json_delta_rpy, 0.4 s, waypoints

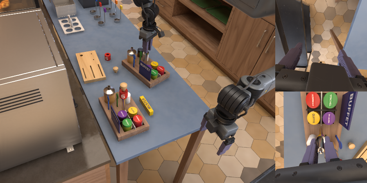R 231 -319 148, 0 0 -100, 87 49 0, 21. L 255 298 179, 0 0 -100, 0 -100 0, 94. Base. Camera 698 591 851, -30 -64 -71, -92 38 5

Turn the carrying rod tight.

{"right": {"position": {"x": 0.5, "y": 0.5, "z": 0.1}, "rotation": {"roll": 0.0, "pitch": -0.1, "yaw": -0.8}, "grip": 0.00}, "left": {"position": {"x": 0.1, "y": -0.1, "z": 0.5}}, "base": {"forward": 0.0, "left": 0.1, "turn_left": 0.0}}
